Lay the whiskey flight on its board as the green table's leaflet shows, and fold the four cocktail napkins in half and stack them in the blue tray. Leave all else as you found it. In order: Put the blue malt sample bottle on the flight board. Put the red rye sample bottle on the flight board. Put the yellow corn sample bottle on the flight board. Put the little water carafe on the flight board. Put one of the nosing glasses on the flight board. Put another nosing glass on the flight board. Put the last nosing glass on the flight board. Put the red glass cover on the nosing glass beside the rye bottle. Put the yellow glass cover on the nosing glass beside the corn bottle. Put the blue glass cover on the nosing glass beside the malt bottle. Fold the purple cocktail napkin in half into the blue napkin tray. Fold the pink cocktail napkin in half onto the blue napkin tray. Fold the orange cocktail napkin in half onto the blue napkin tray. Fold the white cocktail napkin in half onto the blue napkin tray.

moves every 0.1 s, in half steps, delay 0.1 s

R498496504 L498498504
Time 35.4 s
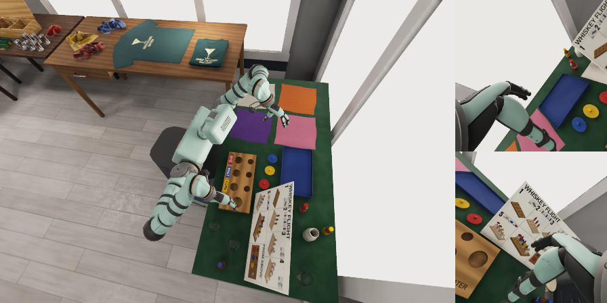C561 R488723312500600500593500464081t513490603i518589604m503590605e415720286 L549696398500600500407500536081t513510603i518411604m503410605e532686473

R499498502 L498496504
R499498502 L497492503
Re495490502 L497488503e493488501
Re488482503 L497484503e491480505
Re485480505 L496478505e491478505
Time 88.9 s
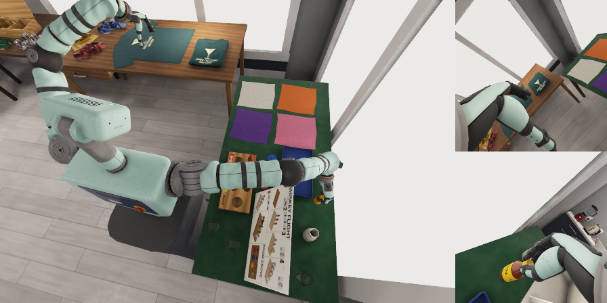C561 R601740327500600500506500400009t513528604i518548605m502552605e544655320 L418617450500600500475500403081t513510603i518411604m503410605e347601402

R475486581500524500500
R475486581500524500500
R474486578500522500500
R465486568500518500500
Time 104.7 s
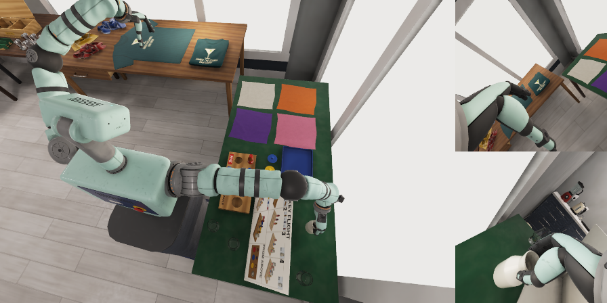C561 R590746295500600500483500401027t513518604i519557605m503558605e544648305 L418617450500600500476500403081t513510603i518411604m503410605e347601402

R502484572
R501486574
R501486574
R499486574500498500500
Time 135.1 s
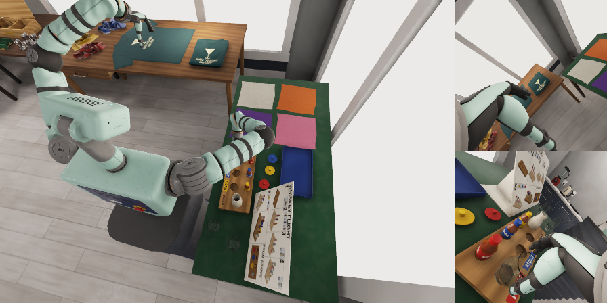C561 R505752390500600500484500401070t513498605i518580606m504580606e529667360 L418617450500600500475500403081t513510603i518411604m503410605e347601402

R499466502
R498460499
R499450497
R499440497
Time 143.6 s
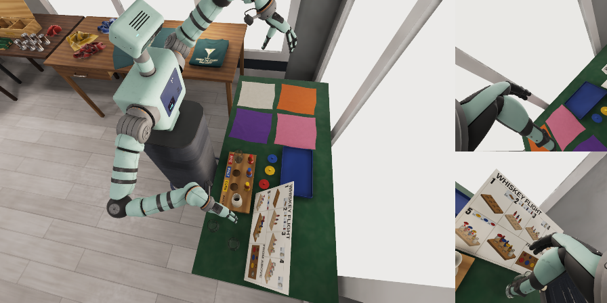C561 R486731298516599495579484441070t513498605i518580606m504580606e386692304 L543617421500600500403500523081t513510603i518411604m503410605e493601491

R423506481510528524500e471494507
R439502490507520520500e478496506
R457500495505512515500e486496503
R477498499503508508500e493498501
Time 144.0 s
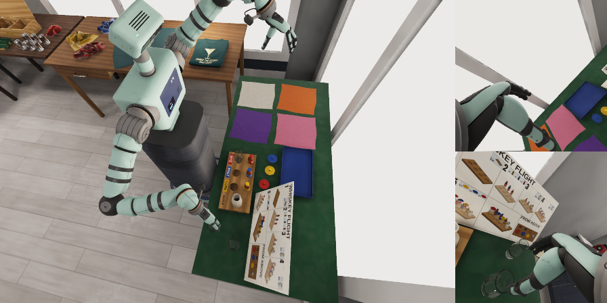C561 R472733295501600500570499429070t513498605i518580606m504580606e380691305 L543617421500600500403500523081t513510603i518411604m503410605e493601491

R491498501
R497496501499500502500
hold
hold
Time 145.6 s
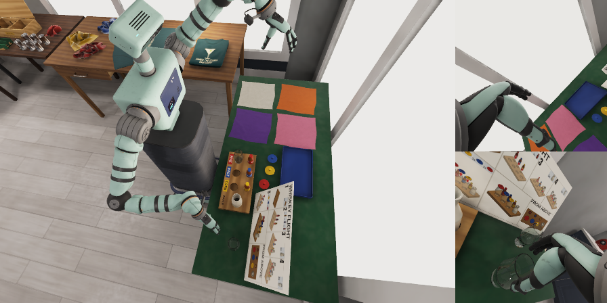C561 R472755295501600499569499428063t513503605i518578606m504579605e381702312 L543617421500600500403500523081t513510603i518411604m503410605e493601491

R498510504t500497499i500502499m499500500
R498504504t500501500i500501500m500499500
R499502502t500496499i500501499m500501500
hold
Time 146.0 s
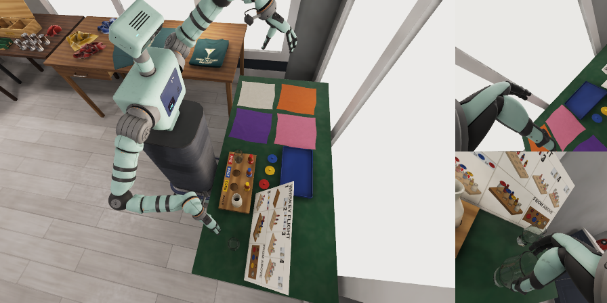C561 R472757295501600499569499428064t513502605i518579606m503578605e381703313 L543617421500600500403500523081t513510603i518411604m503410605e493601491

hold
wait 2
R500496500t500504500i500495500m500497500
Rt500507500i500493500m500495500
Ri500493500m500495500
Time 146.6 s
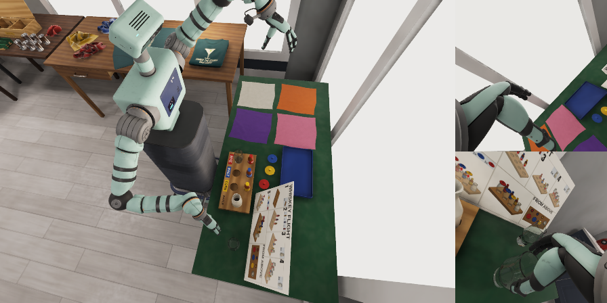C561 R472757294501600499569499428060t513503604i518574605m503577605e381703313 L543617421500600500403500523081t513510603i518411604m503410605e493601491

Rt500506500i500494500m500495500
Rt500506500i500494500m500495500
Rt500506500i500494500m500495500
Rt499500500i500495500m500495500
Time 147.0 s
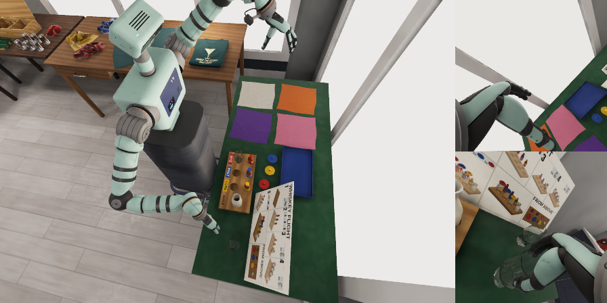C561 R472757294501600499569499428048t513508604i518567605m504570605e381703313 L543617421500600500403500523081t513510603i518411604m503410605e493601491

Rt500499500i500500501m500495500
Ri500501500m500495500
Rm500495500
Rm500498500
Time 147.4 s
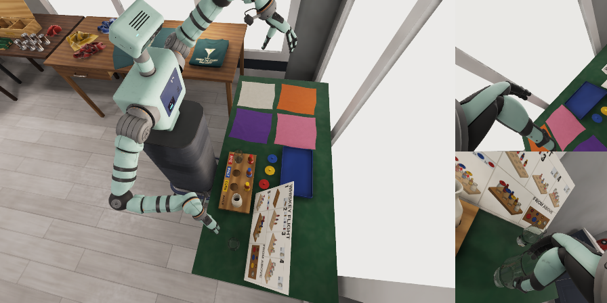C561 R472757294501600499569499428047t513506604i518567605m504565605e381703313 L543617421500600500403500523081t513510603i518411604m503410605e493601491

Rt500508500i500496500
Rt500515499i499491499m500498499
Rt501519498i499489499m500495499
Rm500494498
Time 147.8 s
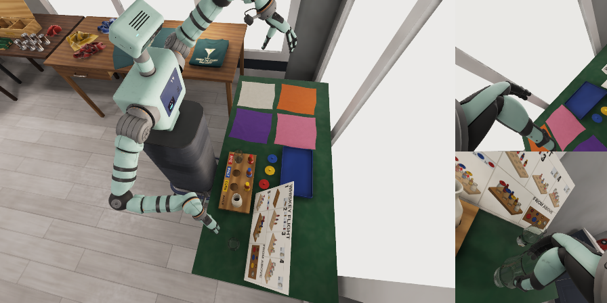C561 R472757294501600499569499428044t513509604i518565605m503566605e381703313 L543617421500600500403500523081t513510603i518411604m503410605e493601491

Rt501518498i500489498m500492498
hold
hold
R497492503t500518498
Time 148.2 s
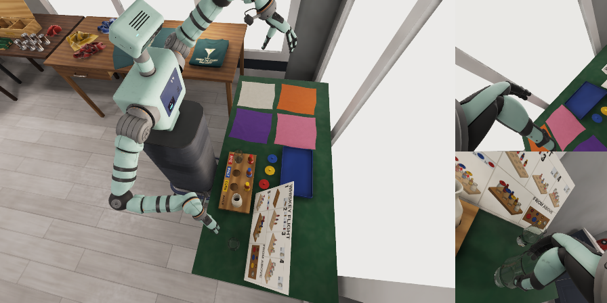C561 R472757294501600499569499428043t513509604i518564605m503565605e381703313 L543617421500600500403500523081t513510603i518411604m503410605e493601491

R497488503
R499480502
R500472504
R502462512
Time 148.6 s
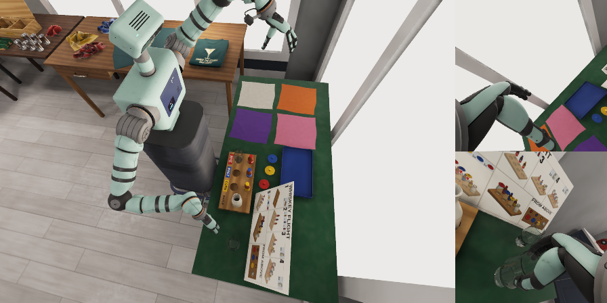C561 R472755294501600499569499428043t513509605i518564605m503565605e381702313 L543617421500600500403500523081t513510603i518411604m503410605e493601491

R502454520
R506454533500498500500
R508458542500494500500
R511470550498490499500
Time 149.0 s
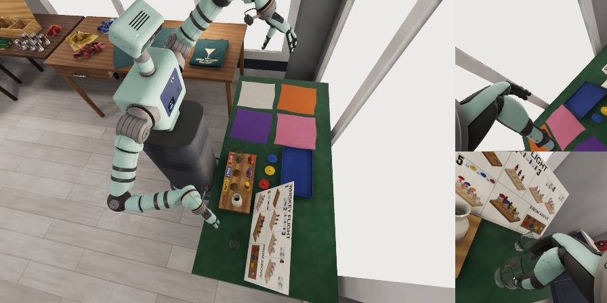C561 R473745301501600499570499429043t513509605i518564605m503565605e382701311 L543617421500600500403500523081t513510603i518411604m503410605e493601491

R513484557498486499500e513506499
R515492563500482500500
R514494565500482500500
R514494565500482500500
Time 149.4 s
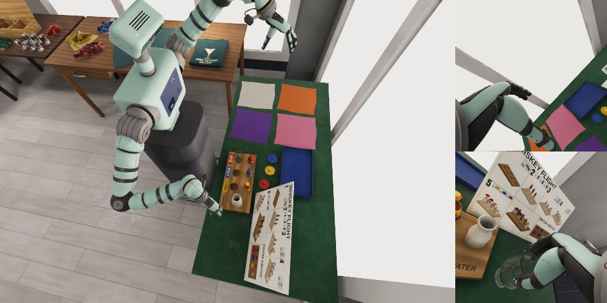C561 R477744314501600498579498438043t513509605i518564605m503565605e385704312 L543617421500600500403500523081t513510603i518411604m503410605e493601491

R515492563500482500500
R515494563500482500500
R516494565501480498500
R517494563500482500500
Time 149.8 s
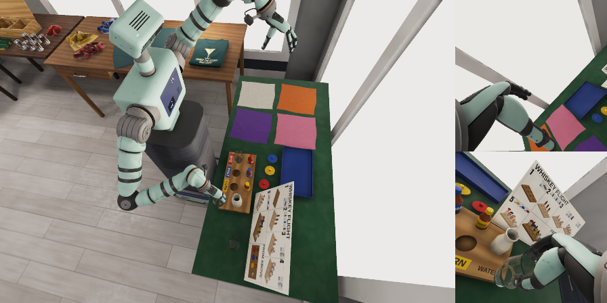C561 R480743328502600498587497450043t513509605i518564605m503565605e389708314 L543617421500600500403500523081t513510603i518411604m503410605e493601491

R519494562500484500500
R524496560500486500500
R527496559500486500500
R528496557501488498500e543520516
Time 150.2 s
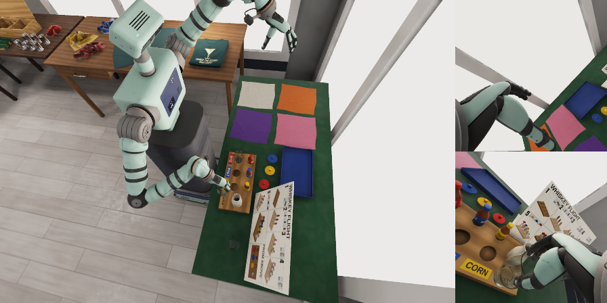C561 R485743340502600497591497459043t513509605i518564605m503565605e395712317 L543617421500600500403500523081t513510603i518411604m503410605e493601491

R528496557501488498500e545518517
R528496557500488500500e547520522
R528496557502488501500
R528496557502488501500
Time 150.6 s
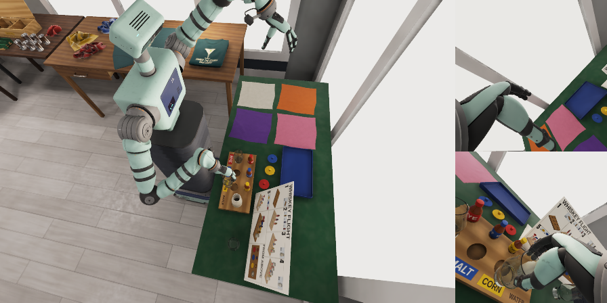C561 R492743354502600498595497469043t512509605i518564605m503565605e408718323 L543617421500600500403500523081t513510603i518411604m503410605e493601491

R528496557500488500500
R528496557500488500500
R527498555501490498500
R523502544501492498500
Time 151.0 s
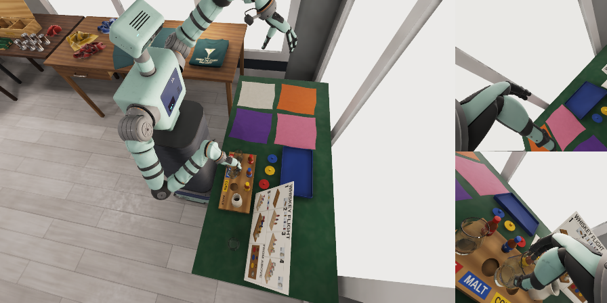C561 R499743366502600498597497477043t513509605i518564605m503565605e418721330 L543617421500600500403500523081t513510603i518411604m503410605e493601491

R515508532500494500500
R506516518500496500500
R502516505e501494492
R497512501
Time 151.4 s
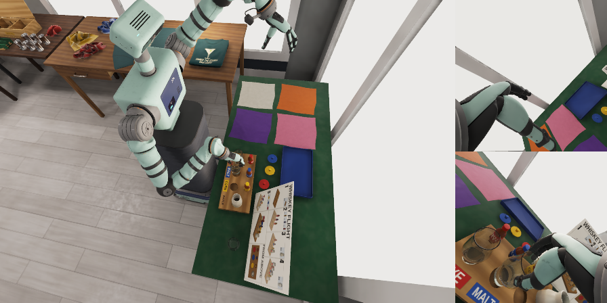C561 R501747371502600498598497480043t513509605i518564605m503565605e420722331 L543617422500600500403500523081t513510603i518411604m503410605e493601491

R497506501
R497502501
hold
hold
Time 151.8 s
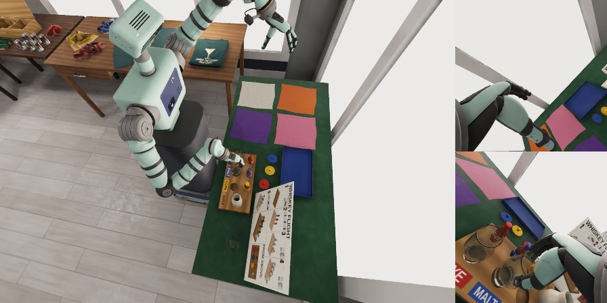C561 R501748371502600498598497480043t512509605i518564605m503565605e420722331 L543617421500600500403500523081t513510603i518411604m503410605e493601491

R499498502502500501500
R500500500
R500502500502500501500
R500504500504500502500
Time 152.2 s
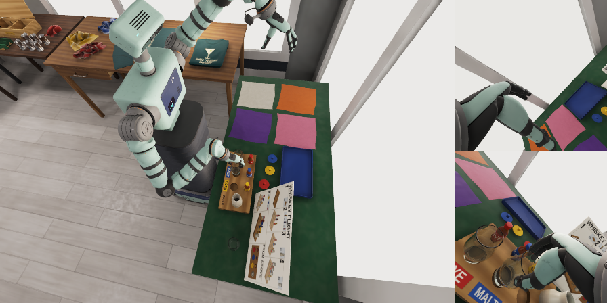C561 R501749371502600499598498480043t512509605i518564605m503565605e420721331 L543617421500600500403500523081t513510603i518411604m503410605e493601491

R498506499
R497506501
R499504502
R499504502
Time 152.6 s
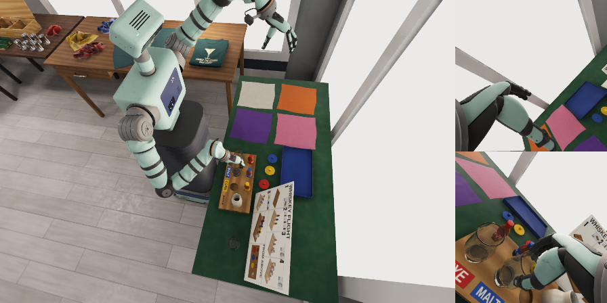C561 R501751371501600501598499480043t512509605i518564605m503565605e419721331 L543617421500600500403500523081t513510603i518411604m503410605e493601491

R497504501
R497502501
hold
hold
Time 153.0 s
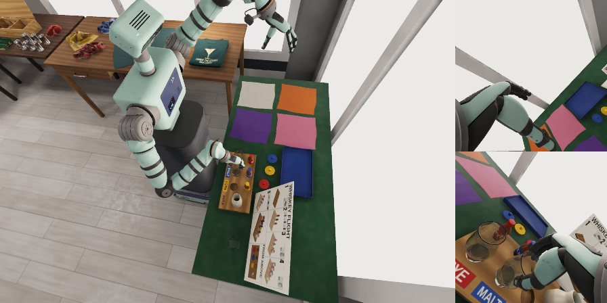C561 R501752371501600501598499480043t512509605i518564605m503565605e419721331 L543617421500600500403500523081t513510603i518411604m503410605e493601491

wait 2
R500496500
R500498500
hold
R498500499
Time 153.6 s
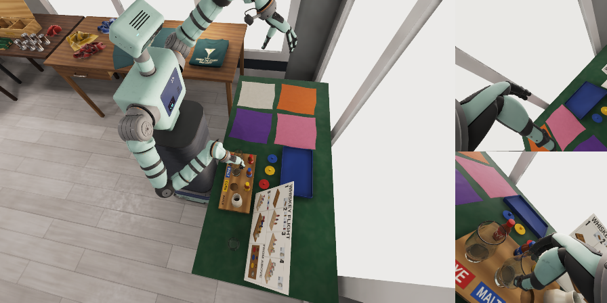C561 R502752370501600501598499480043t512509605i518564605m503565605e419721330 L543617421500600500403500523081t513510603i518411604m503410605e493601491

R498500499
R497500501
hold
hold
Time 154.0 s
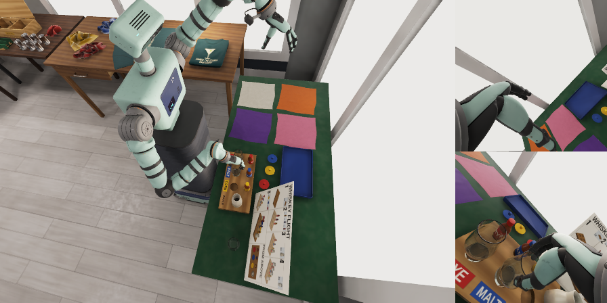C561 R502753370501600500598499480043t512509605i518564605m503565605e419721330 L543617421500600500403500523081t513510603i518411604m503410605e493601491

hold
R499498502
R499500502
R497502501
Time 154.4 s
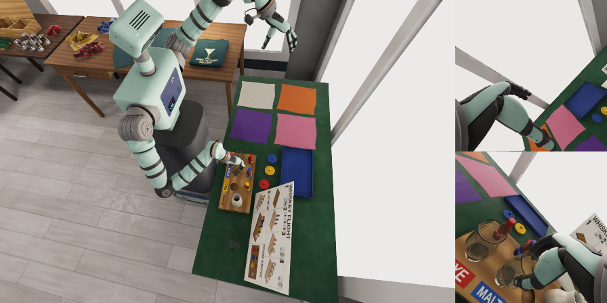C561 R502753370501600501598499480043t512509605i518564605m503565605e419721330 L543617421500600500403500523081t513510603i518411604m503410605e493601491

R498504499
R498504499
R497502501
Rt501518497i499490499m501494499
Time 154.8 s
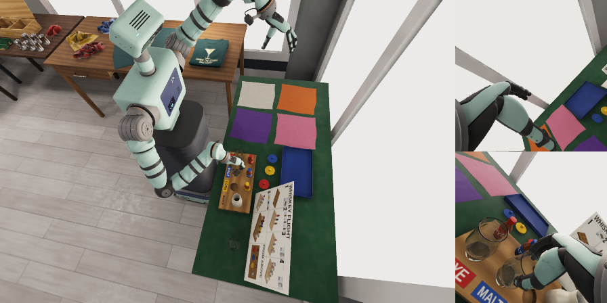C561 R502755370501600501598499480043t512509605i518564605m503565605e419721330 L543617421500600500403500523081t513510603i518411604m503410605e493601491

hold
hold
hold
Rt501513499i499492499m500495499
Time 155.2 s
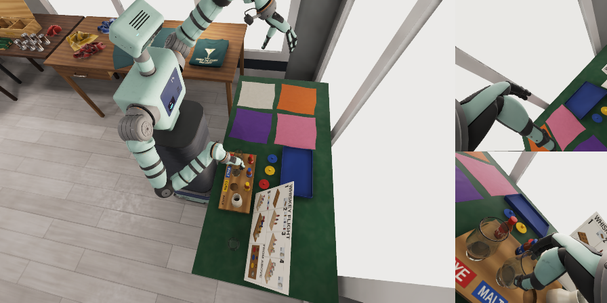C561 R501755370501600501598499480043t513510604i518565605m504565605e419721330 L543617422500600500403500523081t513510603i518411604m503410605e493601491

Rt500504500i500497500m500498500
Rt500499500i500501500m500501500
Rt500499500
Rt500499500i500502500m500502500
Rt500498500i500503500m500503500
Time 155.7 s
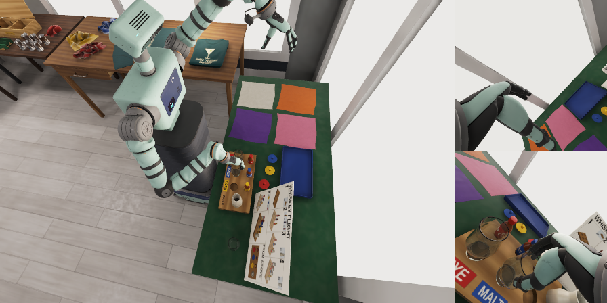C561 R502755370501600501598499480047t513507604i518566606m504567606e419721330 L543617421500600500403500523081t513510603i518411604m503410605e493601491

Rt500495500i500507500m500507500
Rt500489500i500512500m500511500
Rm500510500
Rt500496500
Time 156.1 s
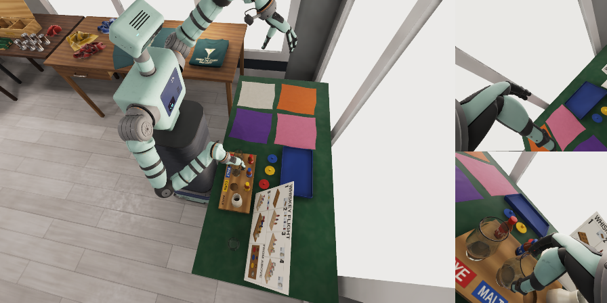C561 R502755370501600501598499480067t513498605i518577606m503577606e419721330 L543617421500600500403500523081t513510603i518411604m503410605e493601491

Rt500501500
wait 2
R499494502
R499486502
R497476501
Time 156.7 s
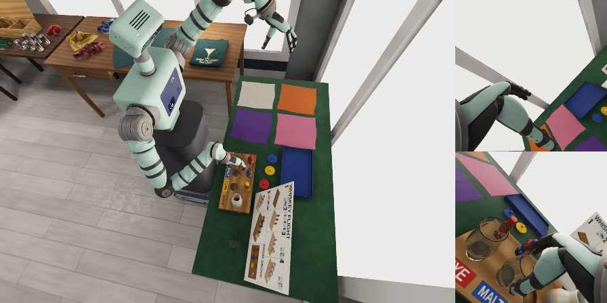C561 R502754370501600501598499480068t513499605i518579606m503579606e419722331 L543617421500600500403500523081t513510603i518411604m503410605e493601491

R497468501
R497458501
R497456497
R495466472500504500500e500490480
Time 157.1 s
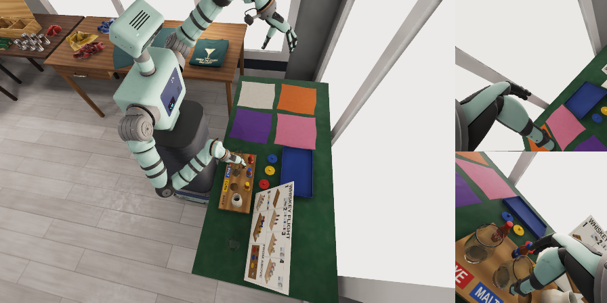C561 R501747370501600501598499480068t513499605i518579606m503579606e420721331 L543617421500600500403500523081t513510603i518411604m503410605e493601491

R491478444500508500500
R488486425500510500500
R487490417500512500500
R487492412499514502500
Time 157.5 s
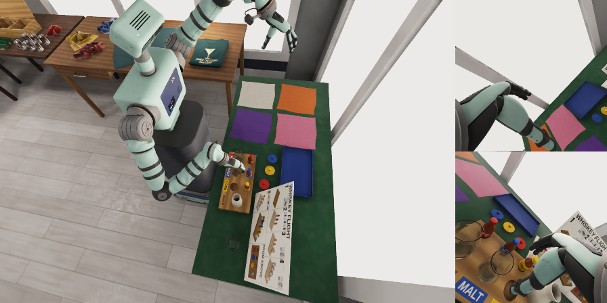C561 R500743357501600501597499474068t513499605i518579606m503579606e415717323 L543617422500600500403500523081t513510603i518411604m503410605e493601491

R487492412497514501500
R489492413498512499500
R488492415500512500500
R488490415499514502500e474464465
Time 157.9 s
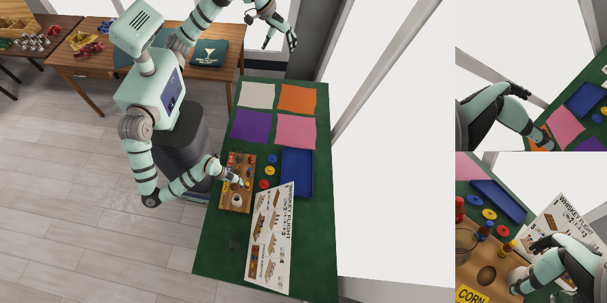C561 R498742340501600501594499466068t513499605i518579606m503579606e409712316 L543617421500600500403500523081t513510603i518411604m503410605e493601491

R488492415497514501500
R491494418498512499500
R493500423500510500500i500501500
R495504429500508500500
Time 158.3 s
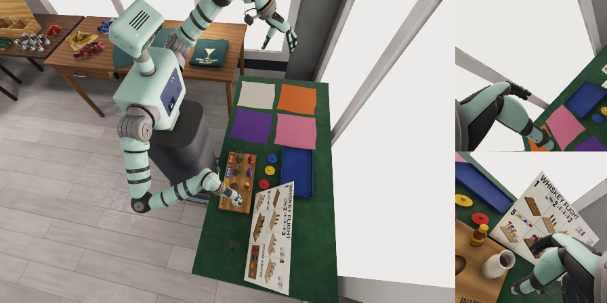C561 R496741318500600501590500456068t513499605i518579606m503579606e402704309 L543617421500600500403500523081t513510603i518411604m503410605e493601491

R498508434498508499500
R500510437498508499500
R500510437498508499500m500501500
R500508437498508499500
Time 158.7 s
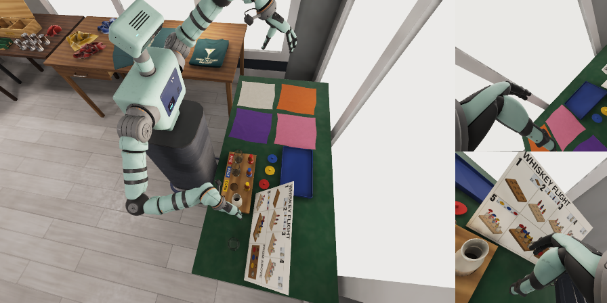C561 R496744303501600501587500450069t513499605i518580606m503579606e401701307 L543617421500600500403500523081t513510603i518411604m503410605e493601491

R500508437498508499500
R500508437498508499500
R500508437498508499500t500499500
R500508437498508499500
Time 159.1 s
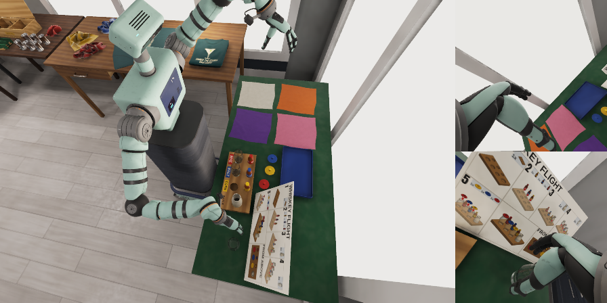C561 R496746288501600500584500445069t513499605i518580606m503580606e403699305 L543617421500600500403500523081t513510603i518411604m503410605e493601491

R499510441498508499500t500501500i500501500
R499514452498506499500t500501500i500500499
R499516467499504497500i500499500m500499500
R498520484t500504500i500498500
